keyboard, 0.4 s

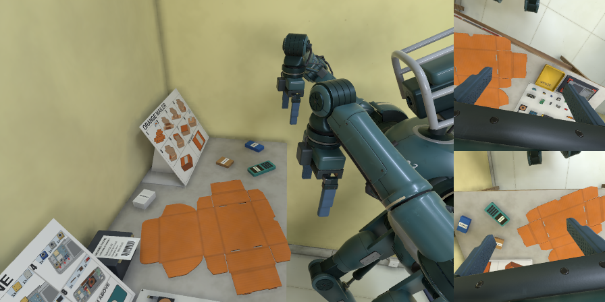R 193 393 855, 0 100 0, 4 0 -100, 110. L 178 401 473, 0 100 0, 4 0 -100, 110. Base. Camera 742, -1 53 85, 100 2 0

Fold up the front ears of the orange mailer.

B 15 -40 2.4
